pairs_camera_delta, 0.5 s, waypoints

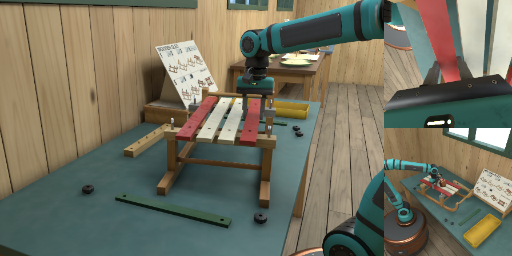R 197 -42 1070, 0 95 33, -97 -8 22, 41. Camera 482, 0 -95 -33

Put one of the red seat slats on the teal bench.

position x=-1 y=-34 z=-14 rotation rx=+0.0 ry=+0.0 rz=+0.1 grip=-10
